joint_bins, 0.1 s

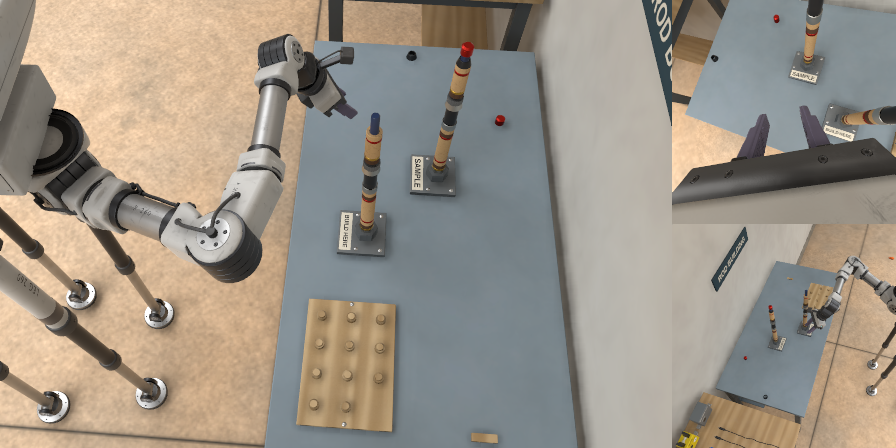R joints 34 101 -80 118 -105 76 62, 725 240 270, 50 25 -83, 44 -90 0, 44. Torso joints 586. Base. Camera 723 -608 1267, -1 49 -87, 100 2 0

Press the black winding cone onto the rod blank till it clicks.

128 128 128 128 128 128 128 101 128 130 136 128
